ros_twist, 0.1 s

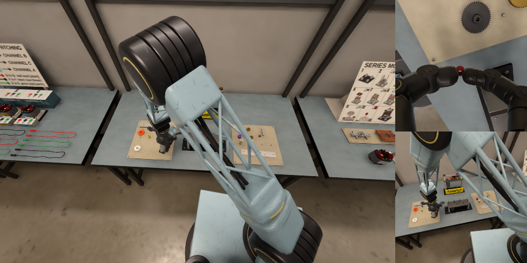R 459 464 944, 7 -1 -100, 97 -23 7, 5, tips 0 -16 158, 30 112 167, 0 12 160, -30 110 169. Base. Camera 10 216 1791, 56 10 -82, 17 -99 0

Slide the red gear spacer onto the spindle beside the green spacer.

twist: {linear: {x: 0.070, y: -0.142, z: 0.140}, angular: {x: 0.01, y: 0.03, z: 0.42}}
gripper: {position: 0.000}
thumb: {thumb_x: 0.000, thumb_y: 0.000, thumb_z: 0.000}
index: {index_x: 0.000, index_y: -0.055, index_z: 0.038}
middle: {middle_x: 0.000, middle_y: 0.000, middle_z: 0.000}
ring: {ring_x: 0.000, ring_y: 0.000, ring_z: 0.000}
cmd_vel: {linear: {x: 0.000, y: 0.000}, angular: {z: 0.00}}
